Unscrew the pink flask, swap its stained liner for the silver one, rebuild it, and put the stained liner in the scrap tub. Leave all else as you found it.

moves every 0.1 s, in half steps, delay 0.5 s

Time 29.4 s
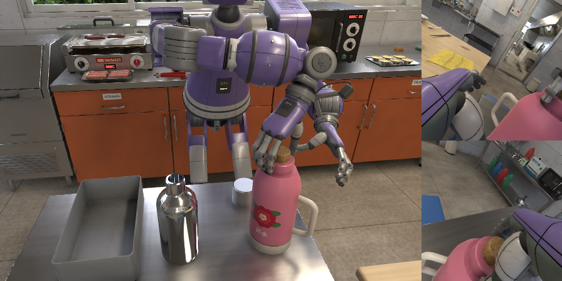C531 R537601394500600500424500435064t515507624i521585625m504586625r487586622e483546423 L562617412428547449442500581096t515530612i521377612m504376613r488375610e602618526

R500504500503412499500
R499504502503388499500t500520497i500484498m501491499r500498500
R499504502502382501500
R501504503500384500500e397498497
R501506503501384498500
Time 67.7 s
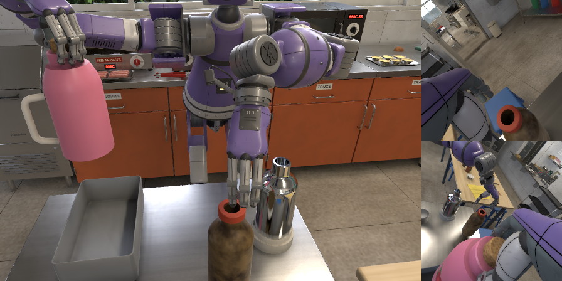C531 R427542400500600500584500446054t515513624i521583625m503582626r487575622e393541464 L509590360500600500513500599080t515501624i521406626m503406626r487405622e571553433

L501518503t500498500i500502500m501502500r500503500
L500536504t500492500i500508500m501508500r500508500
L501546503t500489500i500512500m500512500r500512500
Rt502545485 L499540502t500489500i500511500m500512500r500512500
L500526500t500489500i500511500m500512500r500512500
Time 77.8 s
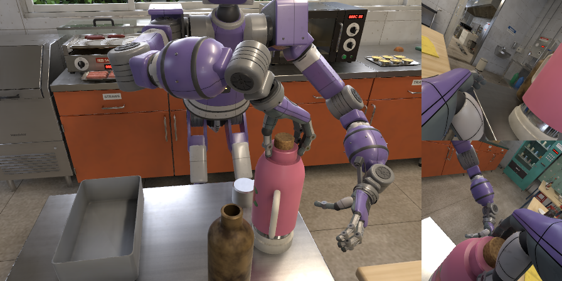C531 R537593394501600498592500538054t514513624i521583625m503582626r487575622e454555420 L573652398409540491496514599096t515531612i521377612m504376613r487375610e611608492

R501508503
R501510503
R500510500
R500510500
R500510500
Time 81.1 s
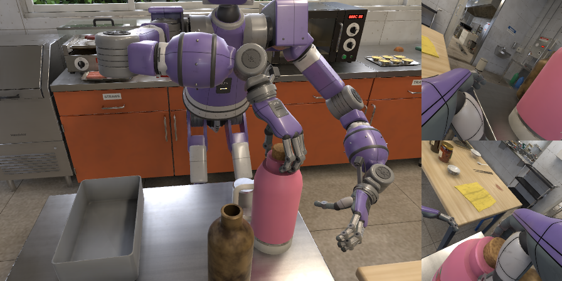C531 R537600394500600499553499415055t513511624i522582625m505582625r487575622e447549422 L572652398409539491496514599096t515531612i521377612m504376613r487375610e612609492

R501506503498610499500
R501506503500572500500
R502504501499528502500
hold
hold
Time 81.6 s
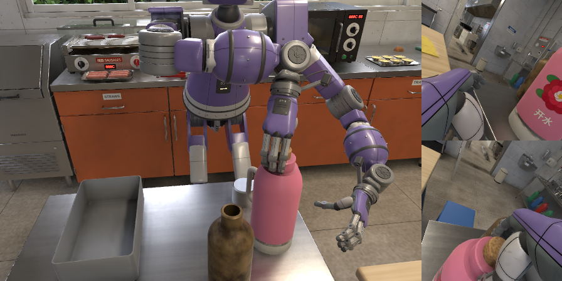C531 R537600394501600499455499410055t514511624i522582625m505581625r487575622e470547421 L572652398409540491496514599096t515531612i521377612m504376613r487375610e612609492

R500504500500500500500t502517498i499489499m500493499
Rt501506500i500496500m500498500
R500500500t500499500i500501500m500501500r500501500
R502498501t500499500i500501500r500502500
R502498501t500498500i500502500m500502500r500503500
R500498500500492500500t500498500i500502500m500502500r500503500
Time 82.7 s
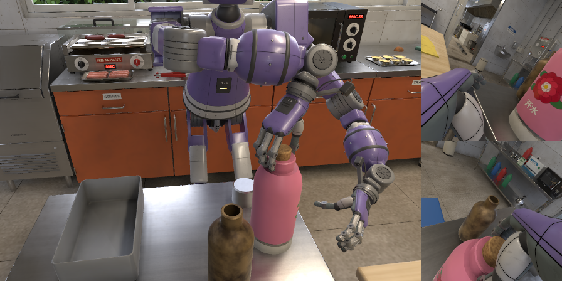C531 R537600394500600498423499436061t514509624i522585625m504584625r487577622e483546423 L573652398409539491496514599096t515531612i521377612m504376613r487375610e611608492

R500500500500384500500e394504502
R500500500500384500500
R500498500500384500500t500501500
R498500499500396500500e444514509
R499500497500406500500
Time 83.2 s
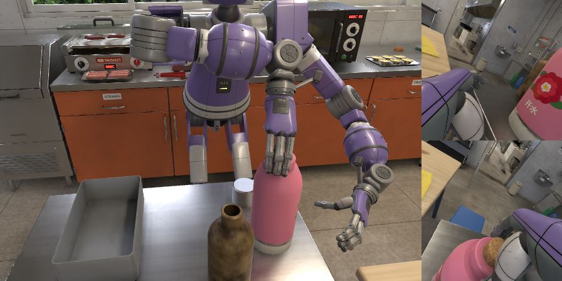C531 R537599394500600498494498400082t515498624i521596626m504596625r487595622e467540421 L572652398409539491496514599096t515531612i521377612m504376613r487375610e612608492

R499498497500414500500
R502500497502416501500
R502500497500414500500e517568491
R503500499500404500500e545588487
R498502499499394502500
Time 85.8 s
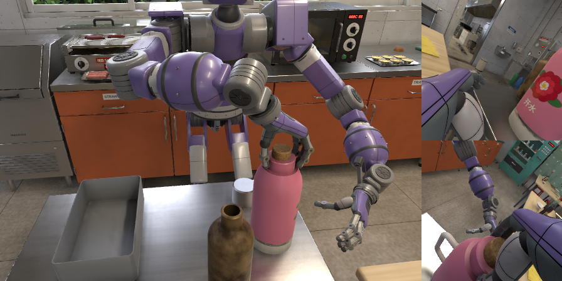C531 R537601394500600498597501524057t514511624i522584626m504583625r487578622e452560421 L572652398409539491496514599096t515531612i521377612m504376613r487375610e612608492

R500506500501608498500
R500506500499614497500
R500506500499616497500
R498506499498616499500
R499504502500616500500e606498498
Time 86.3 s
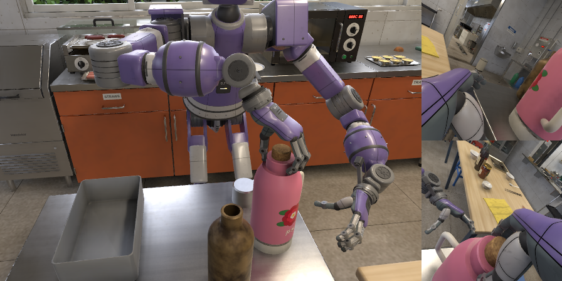C531 R537601394500600499582499442056t515512624i522584626m504583625r487576622e443554422 L572652398409539491496514599096t515531612i521377612m504376613r487375610e612609492

R499504502500616500500e608470506
R499506502500618500500e609444516
R499504502500612500500e602458521
R499502502500572500500
R499502502500530500500
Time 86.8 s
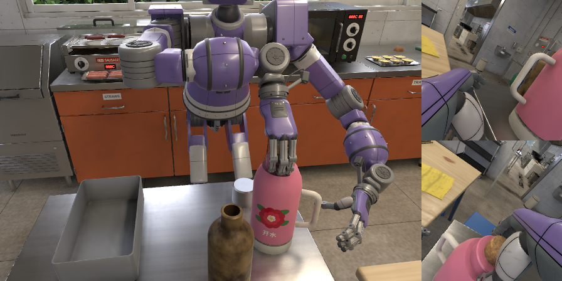C531 R537601394501600499496499400056t515512624i522583626m504583625r487576622e459554420 L573652398409540491496514599096t515531612i521377612m504376613r487375610e612608492

hold
hold
R502502501t502516498i499489499m501493499
R502500501t500505500i500496500m500497500
R502496501t500499500i500501500m500501500r500501500
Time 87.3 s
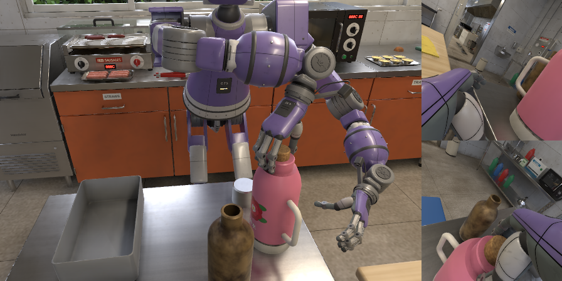C531 R537601394500600499423499436056t515512624i522583626m504583625r487576622e482546423 L573652398409539491496514599096t515531612i521377612m504376613r487375610e612609492

R500492500t500499500i500501500m500501500r500502500
R500492500t500498500i500502500m500502500r500503500
R500494500498492499500t500498500i500502500m500502500r500503500e496486500
R500496500499454502500t500493500i500505500m500506500r500507500e469462498
R499498497499412502500t500489500i499511500m500511500r500517500
R498500499501388503500i499509500m500509500
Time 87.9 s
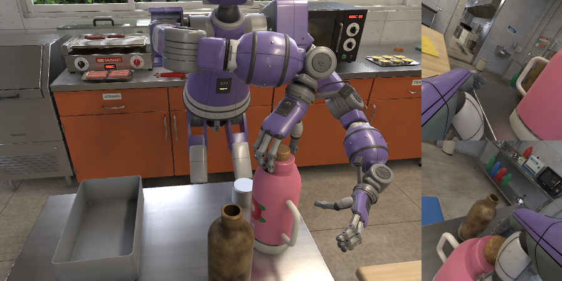C531 R537601394500600499423499437059t515510624i522585626m504584626r487577622e483546423 L572652398409539491496514599096t515531612i521377612m504376613r487375610e612609492

R497502501502384501500i499504500
R500500500500382500500
R500500500500384500500e398506503
R500500500499384502500
R498498499500388500500
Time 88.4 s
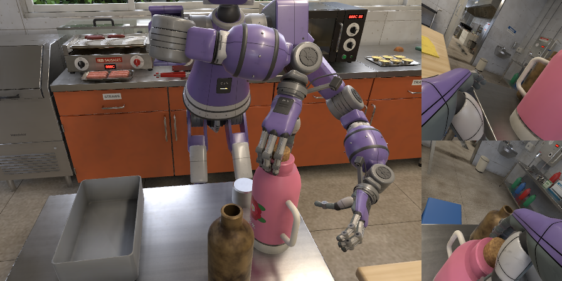C531 R537600394500600498454498411077t515502624i521594626m504593626r487590622e476541422 L573652398409539491496514599096t515531612i521377612m504376613r487375610e612608492

R498500499500396500500e441514509
R499498497500406500500
R501500498500414500500
R501500498501416498500
R502500497500414500500e517566491
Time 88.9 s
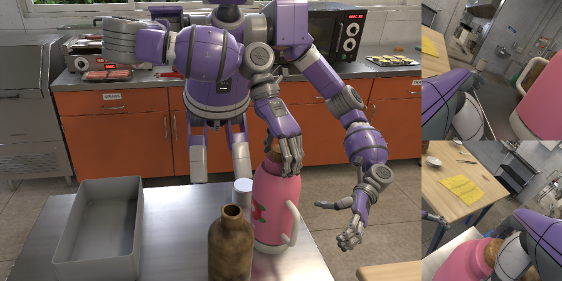C531 R537600394499600498553499415082t515498624i521595626m504596626r487596622e451541422 L573652398409539491496514599096t515531612i521377612m504376613r487375610e612608492

R501500498499406502500e545586487
R500502500501394503500
R500502500500414500500
R502498501498456499500
hold
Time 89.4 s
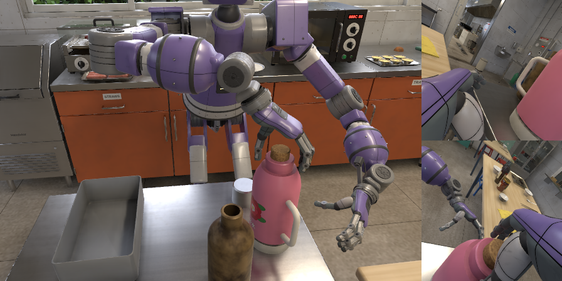C531 R537600394500600498598499481082t515498624i521595626m504596626r487596622e443547423 L573652398409540491496514599096t515531612i521377612m504376613r487375610e612608492

hold
Rt500501500i500501500
R499502497t500507500i500496500m500494500r500495500
R498504499t500512500i500490500m500489500r500489500
Rt499513500m500488500r500489500
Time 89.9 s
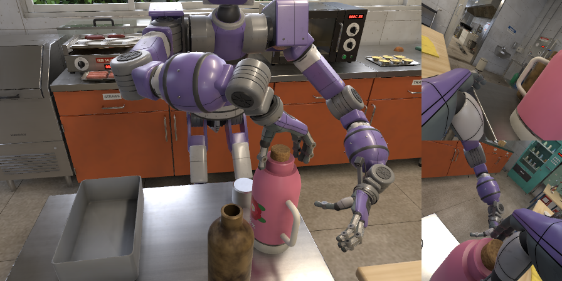C531 R537600394501600498590500543082t515498624i521595626m504596626r487596622e455560420 L573652398409539491496514599096t515531612i521377612m504376613r487375610e612608492

Rt499512500i500490500m500488500r500489500
Rt500505500i500490499m500488499r500488500
Rt500498500i500490500m500495500r500488500
R502506501t500504500i500501500m500499500r500498500
R500512500500508500500t501515499i500499500m500499499
R498514499500544500500t501524497i500495499m501497499
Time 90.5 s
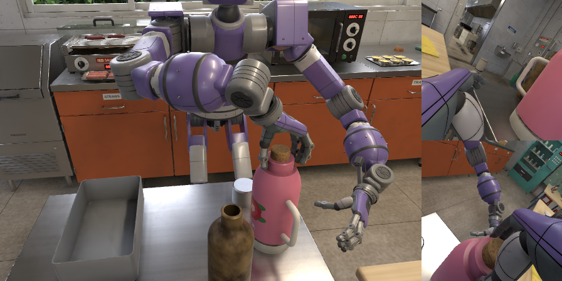C531 R537600394501600498590500543063t515508624i521587626m504586626r487586622e455560420 L573652398409539491496514599096t515531612i521377612m504376613r487375610e612608492

R498508499500584500500t502524497i500491499m501495499
R499508502501600498500t502523497i499487499m500491499r500499500
R500508500502598497500i499486499m500489498r500498500
R502508501502596497500
R502506501501596498500
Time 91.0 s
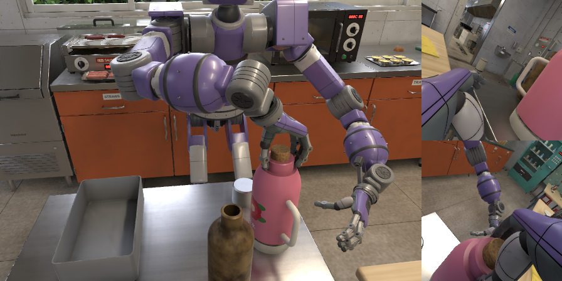C531 R537601394501600498591500541058t515509624i521583626m504581626r487577622e454561420 L573652398409539491496514599096t515531612i521377612m504376613r487375610e612608492

R500506500501598498500
R501506498499606497500
R501506498499614497500
R501506498499616497500
R501504498499620497500e603498491
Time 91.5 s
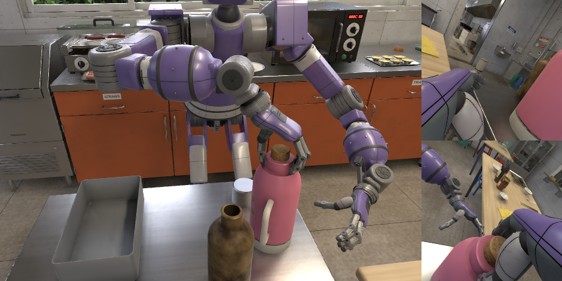C531 R537602394500600498594499465055t515512624i521583625m504581625r487577622e442556423 L572652398409539491496514599096t515531612i521377612m504376613r487375610e612609492

R501504498498620499500e609494497
R501506498498616499500e608468506
R500504500500618500500e607452515
R500504500500610500500e598472519
R500504500497572501500
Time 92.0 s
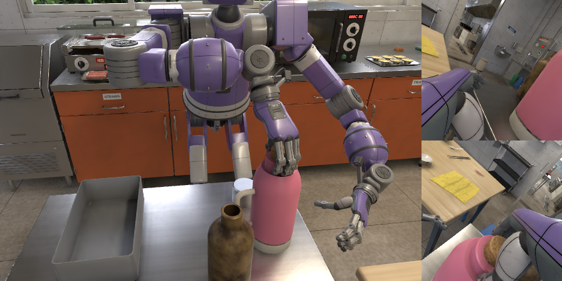C531 R537602394500600499527499404055t514512624i521583625m504581625r487576622e453554420 L572652398409540491496514599096t515531612i521377612m504376613r487375610e612609492

R500502500497530501500
R498502499
hold
Rt502518498i499491499m500493499
Rt501506500i500497500m500498500
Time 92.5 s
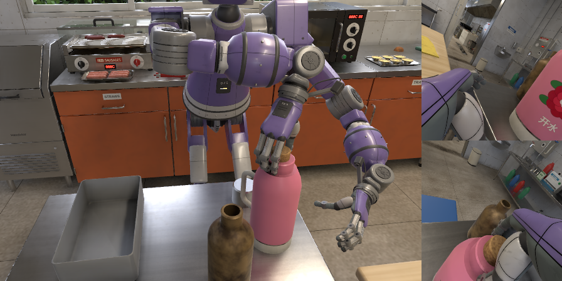C531 R537602394501600499432500427055t514512624i521583625m504581625r487576622e480547422 L573652398409539491496514599096t515531612i521377612m504376613r487375610e612609492

R498500499t500499500i500501500m500501500r500501500
R498496499t500499500i500501500m500501500r500502500
R501490498t500499500i500502500m500502500r500503500
Rt500499500i500503500m500503500r500503500
R503496499500492500500t500495500i500506500m500506500r500507500e497486501
R503500499500454500500t500488500i500510500m500510500r500516500e467464497
R500500500499412502500t500490500i500509500m500510500r500516500
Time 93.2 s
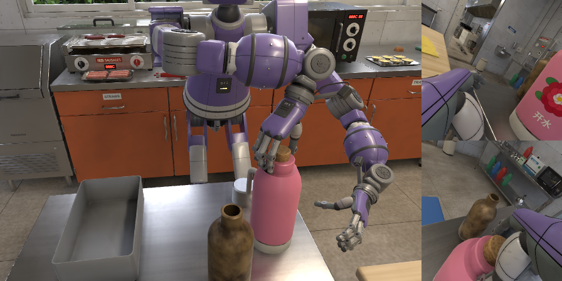C531 R537602394501600498423499437058t515510624i521584626m503582625r487577622e483548423 L573652398409539491496514599096t515531612i521377612m504376613r487375610e612608492

R497498501501388503500i500505500
R499500502501384503500r500504499
R500500500499382502500
R500500500500384500500t501500500e398506503
R500500500502384501500
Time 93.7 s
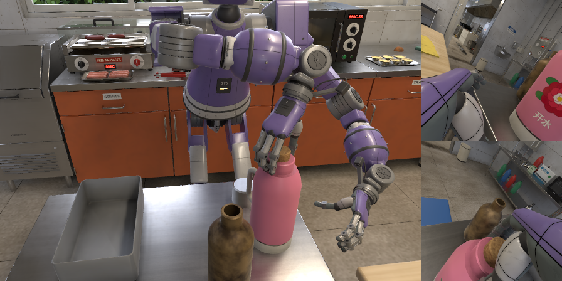C531 R537601394501600498437499422075t514501624i521592626m503590625r487589622e481544423 L573652398409539491496514599096t515531612i521377612m504376613r487375610e612609492

R500500500502388501500
R500500500500394500500e441516509
R499500497500404500500
R499498497501412498500
R501500498501414498500m501500500
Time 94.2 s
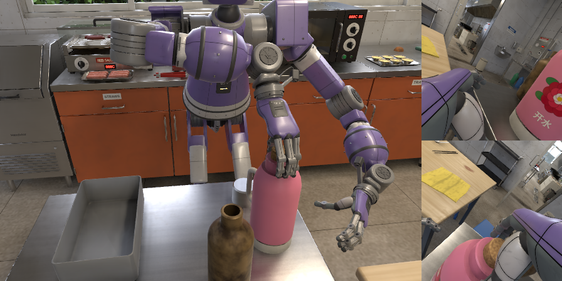C531 R537601394500600498534498406082t515498624i521595626m503595625r487596621e455542421 L572652398409539491496514599096t515531612i521377612m504376613r487375610e612609492

R501500498500416500500e516552493
R501500498499406502500e545566487
R501500498499394502500
R502502501500412500500
R502498501500454500500
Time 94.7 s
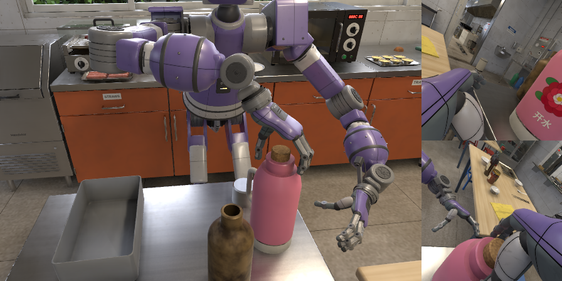C531 R537601394500600498594499467082t515498624i521595626m503595625r487596621e443546423 L573652398409540491496514599096t515531612i521377612m504376613r487375610e612608492

hold
hold
hold
hold
R500502500t500504500i500498500m500497500r500496500
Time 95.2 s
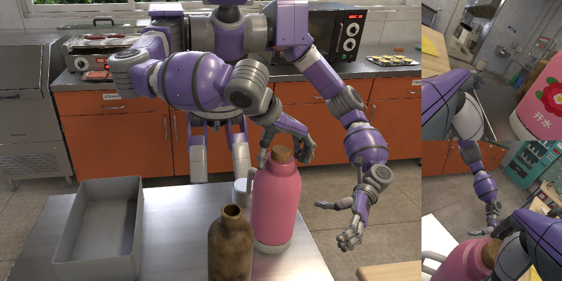C531 R537600394501600499591499542082t515498624i521595626m504595625r487596621e453559420 L573652398409539491496514599096t515531612i521377612m504376613r487375610e612609493

R500504500t500510500i500492500m500491500r500490500
Rt500512500i500489500m500488500r500487500
Rt500512500i500489500m500488500r500487500
Rt500511500i500489500m500488500r500488500
R500502500t500499500i500489500m500488500r500488500
R500508500t500504500i500499500m500500499r500498500
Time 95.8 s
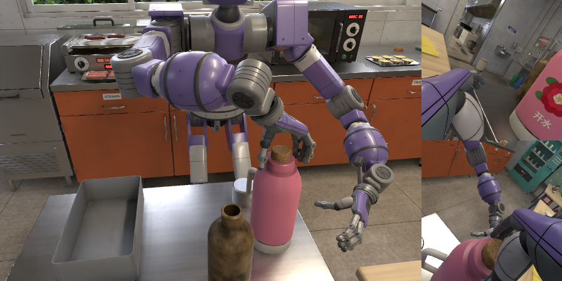C531 R537601394501600498590500543079t515500624i521594626m504594625r487594621e455559420 L573652398409539491496514599096t515531612i521377612m504376613r487375610e612609492

R498514499500508500500t500514499i500496499m500499499
R497514498500544500500t501525498i499494499m500499499
R497510498500584500500t501524497i499490499m500495499
R497506501500600500500t502524497i499487499m500492499r500499500e433468511
R500506500501596498500t502522497i499486499m500490499
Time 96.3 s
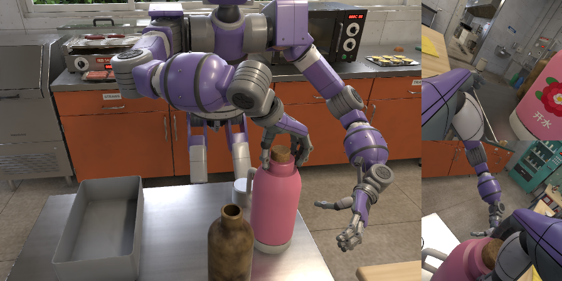C531 R537601394501600498590500543058t515507624i521581626m504579626r487574621e455559420 L573652398409539491496514599096t515531612i521377612m504376613r487375610e612609493

R500506500499592497500
R498506499499592497500e493480503
R500506500501594498500
R500506500501604498500
R500506500499612497500
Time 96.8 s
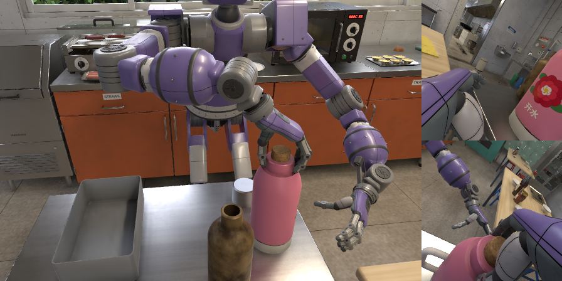C531 R537602394500600498599500490056t515512624i521583625m504583625r487577621e445557422 L572652398409539491496514599096t515531612i521377612m504376613r487375610e612609492

R500506500499618497500e577494488
R500506500499616497500
R500504500498620499500e607502496
R500506500500618500500e609490504
R500506500500620500500e613472513
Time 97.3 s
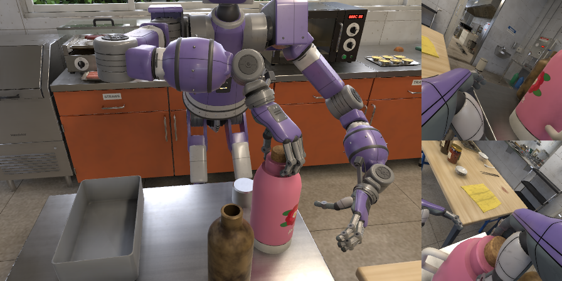C531 R537602394500600499557499418056t515511624i521583625m504582626r487577621e446551422 L572652398409540491496514599096t515531612i521377612m504376613r487375610e611608492

R500504500500614500500e601484518
R499504502500582500500
R499504502500536500500
hold
hold
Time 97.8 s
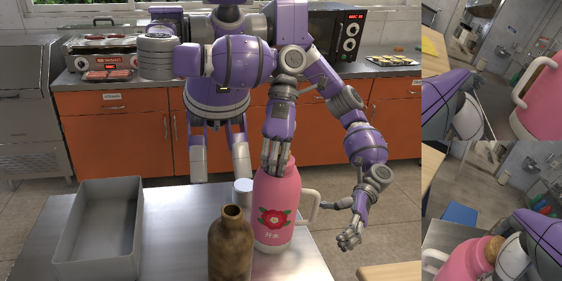C531 R537602394501600499460499408056t515511624i521583625m504582625r487577621e469550420 L572652398409539491496514599096t515531612i521377612m504376613r487375610e612608492

R500502500t501519498i499488499m500492499
R500500500t500508500i500495500m500497500
R500496500t500499500i500501500m500501500
R500492500t500499500i500501500r500501500
R500492500t500499500i500502500m500502500r500503500
R502494501497494501500t500498500i500502500m500502500r500504500
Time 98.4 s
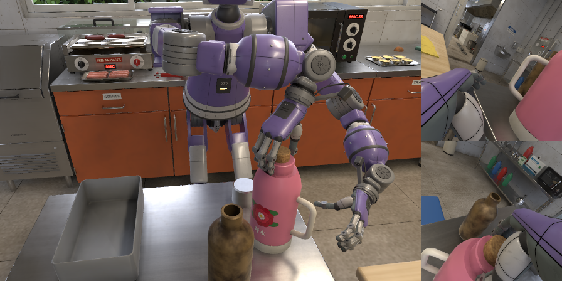C531 R537602394500600499423499436056t516511624i521583625m504582625r487577621e483548423 L573652398409539491496514599096t515531612i521377612m504376613r487375610e612609492

R503498499499454502500t500495500i500504500m500505500r500506500e472466497
R501500498499412502500t500491500i500509500m500509500r500515500e432452492
R497500501502390501500t499490500i500509500m500510500r500515500
R496500502502384501500t499493500
R497500501499382502500
R500500500499382502500
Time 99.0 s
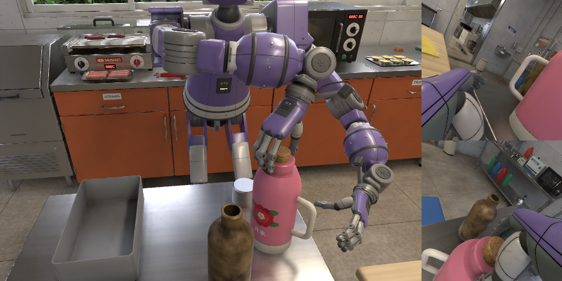C531 R537601394500600498424499435061t516509625i522586626m504584626r487579621e483547423 L573652398409539491496514599096t515531612i521377612m504376613r487375610e612609493

R500500500502384501500
R500500500502388501500t500501500e419510510
R501500498500396500500
R501498498498406499500
R499498497501412498500
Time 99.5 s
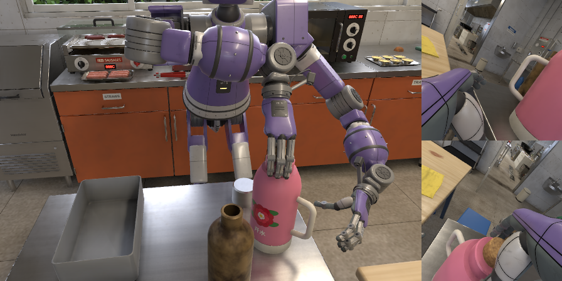C531 R537601394500600498505498400083t515498625i522596626m504595626r487595621e461541421 L572652398409539491496514599096t515531612i521377612m504376613r487375610e611608492

R499500497501416498500
R502500497500414500500e516554493
R501500498499406502500e545568487
R500502500501396503500
R501502503500414500500
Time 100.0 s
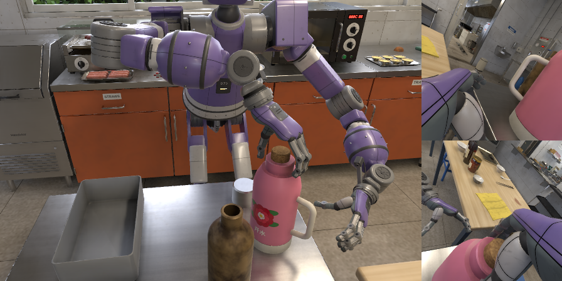C531 R537601395499600498585499447082t515499625i522596626m504596626r487595621e443545423 L572652398409539491496514599096t515531612i521377612m504376613r487375610e612609493

R502498501498454499500
hold
hold
hold
hold
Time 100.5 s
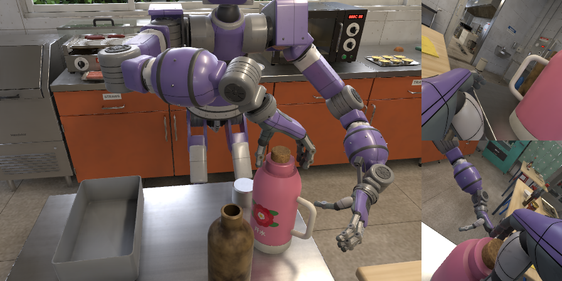C531 R537601394500600499597500524082t515499625i522596626m504596626r487595621e450558421 L572652398409540491496514599096t515531612i521377612m504376613r487375610e612609492

R500502500t500502500i499498500m500497500r500496500
R500504500t500508500i499492500m500492500r500491500
Rt500511500i500489500m500489500r500488500
Rt500511500i500489500m500489500r500488500
Rt500510500i500489500m500488500r500488500
Rt500499500i500489500m500488500r500488500
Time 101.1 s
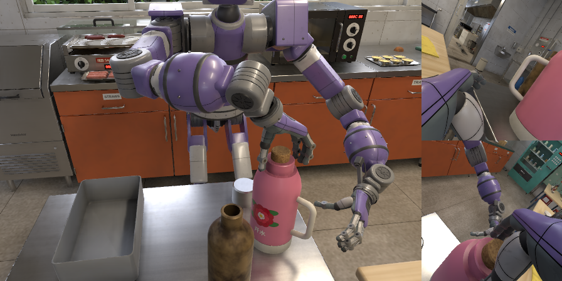C531 R537601394501600498590500543082t515499625i522596626m504596626r487595621e455559420 L573652398409539491496514599096t515531612i521377612m504376613r487375610e612608492

R500504500i500500499m500494500r500493500
R498510499500506500500t501508500i500498500m501499499r500501500
R497510498500542500500t501521498i500496499
R497508498500580500500t502525497i500490499m500497498
R497504501501596498500i499489499m500494499e438466510
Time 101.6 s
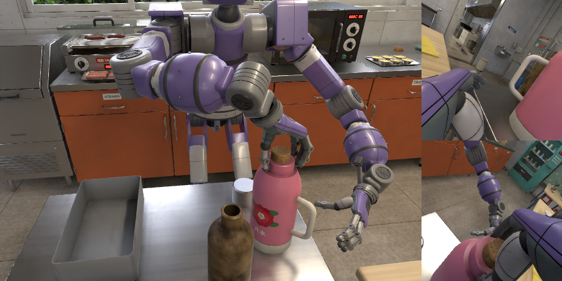C531 R537602394501600498590500543058t515509625i521583626m504582626r487580621e455559420 L572652398409539491496514599096t515531612i521377612m504376613r487375610e612608492

R499504502501596498500t502522497i499484498m500489498r500497500
R500504500501592498500t503521497
R500502500501590498500e492482502
R499502502501594498500
R502502501499600497500
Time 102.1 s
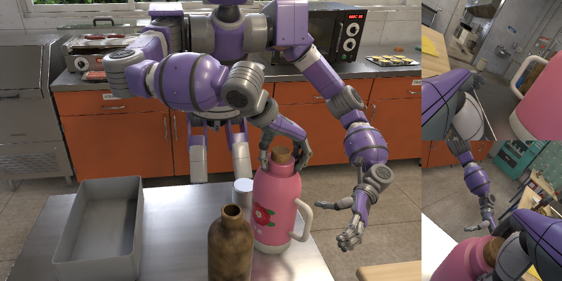C531 R537602394500600498599500517056t514511624i521583625m504582625r487577621e448559421 L572652398409539491496514599096t515531612i521377612m504376613r487375610e612608492

R503502499499604497500
R501502498499608497500e572490489
R500502500499612497500
R501502498498608499500t505523497i499486499m500491499
R502502501498596499500e589504499
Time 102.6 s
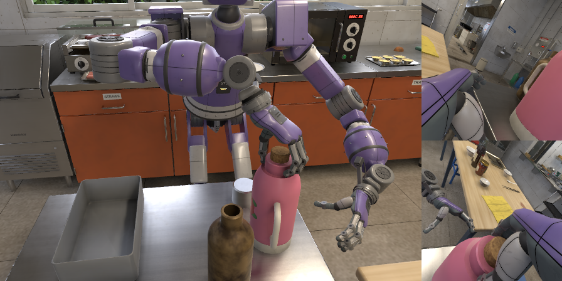C531 R537603394499600499580500439055t514511624i521582625m504581625r487574622e443551422 L572652398409539491496514599096t515531612i521377612m504376613r487375610e612609493

R502502501497558501500
R500502500
R498502499500504500500
hold
hold
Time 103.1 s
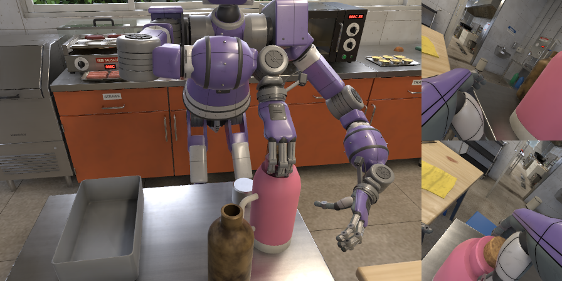C531 R537603394501600499498499400055t514511624i521582625m504581625r487574622e461550420 L572652398409539491496514599096t515531612i521377612m504376613r487375610e612609492

Rt503528495i499483497m500490498 L476504497
Rt504542489i499475495m500486497 L449508495e479522504
Rt505547486i499472494m500484496 L418514493
Rt505548485i499471493m501483496r500499500 L401516490500500500500
Ri499470493 L394514491
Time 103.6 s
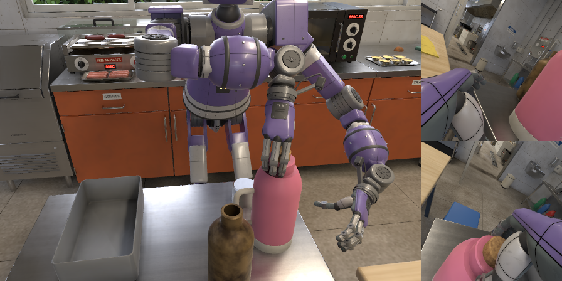C531 R537603394501600499473499404055t516511624i521582626m504580626r487574622e468550420 L572652398409539491496514599096t515531612i521377612m504376613r487375610e611608492

L400508492
R500506500 L418506493
R500508500 L439502494e483508485
L468500495
hold
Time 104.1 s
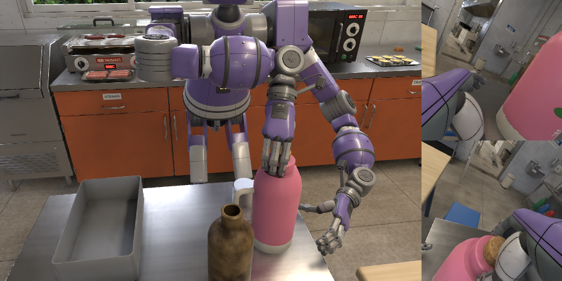C531 R537603394501600498473499404054t515512624i521582625m503580625r487574622e468550420 L558654396409539491497514599096t515531612i521377612m504376613r487375610e606613492

hold
hold
Lt485495503m500507507r499506506
L500502500t486484508m500513506r499518507
Lt487475510m499514506r498518507
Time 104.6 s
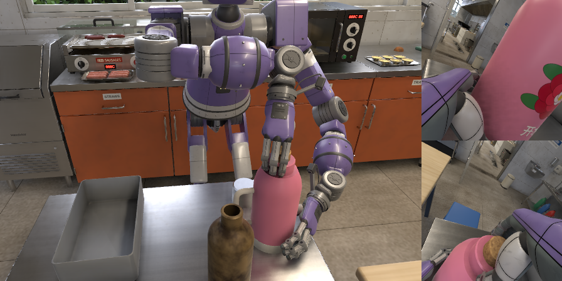C531 R537603394501600498473499404054t515512624i521582625m504580625r487573621e468550420 L539655395409539491497514599096t515531612i521377612m504376613r487375610e600617490

Lt495475507m499516504r498519506
Lt498467506m499513504r499518504
Lt495458503m500513504r500517503
Lt499454503m500514503r501519502
R500508500 Lt495454502r500519502
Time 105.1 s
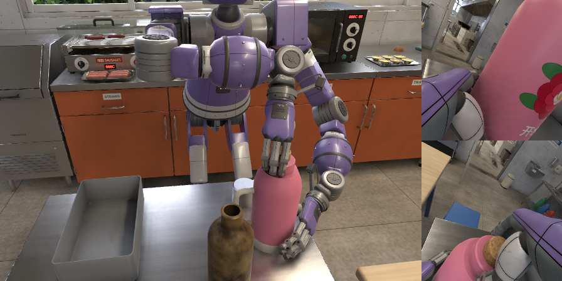C531 R537603394501600498473499404054t515512624i521582625m504580625r487573621e468550420 L539656395409539491497514599096t503522617i521377612m504385619r487386616e600617490

Lt490455500
Lt487457500
Lt489458500
L500504496t491459501
R500508500500504500500
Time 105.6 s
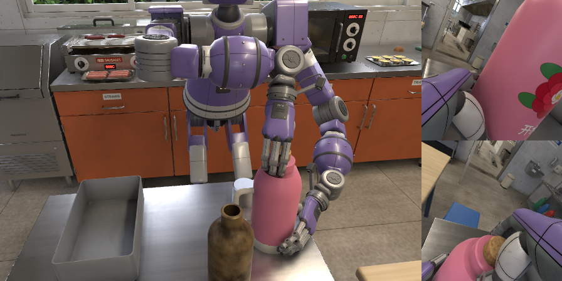C531 R537603394501600498473499404054t516512624i521582625m504580626r487573621e468551420 L539655395408539491496514599096t503511621i521377612m502392622r485397619e600617490

R500508500500530500500t503547485
R502508501500558500500e551486507
R502510501500570500500e569462513
R500508500500570500500e564470514
R499508502501562498500t510546485m500481496e551494512
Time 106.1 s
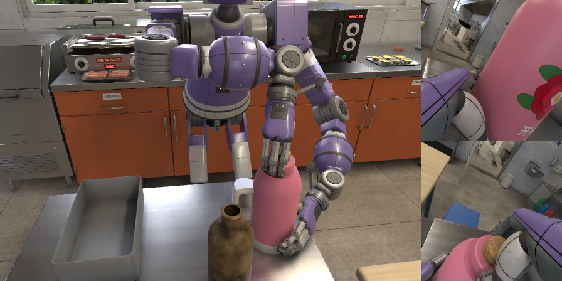C531 R537603394501600498473498404054t516512624i521582626m504580626r487573621e468551420 L539655395408539492497513599096t500511621i521377612m502392622r483397619e601616490

R500508500501552498500t513546485m500480495r501493499
R500508500502534501500
Rt517547485
R501508503501506498500r500495499
Rt520548484r500496499
